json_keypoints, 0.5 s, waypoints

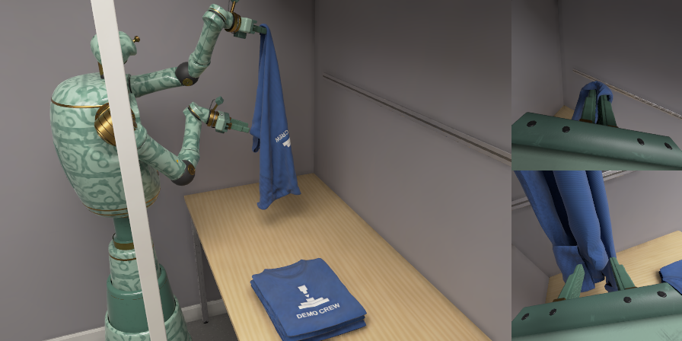R 513 42 464, 92 -19 -35, -20 -98 0, 48. L 596 37 833, 89 32 -31, 34 -94 0, 6. Base. Camera 47 -1685 1072, 25 88 -41, 95 -30 -4
{"right": {"points": [402.7, 64.9, 505.9, 519.8, 75.8, 464.2, 506.2, 9.1, 464.3]}, "left": {"points": [488.5, -1.5, 870.0, 600.3, 25.0, 832.9, 591.4, 49.7, 832.9]}, "base": [0.0, 0.0, 0.000]}

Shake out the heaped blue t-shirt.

{"right": {"points": [432.9, 63.0, 494.9, 550.0, 74.1, 453.2, 536.5, 7.4, 453.4]}, "left": {"points": [488.7, -1.8, 869.4, 600.9, 23.8, 832.7, 591.7, 49.5, 832.8]}, "base": [0.2, 0.0, 0.000]}
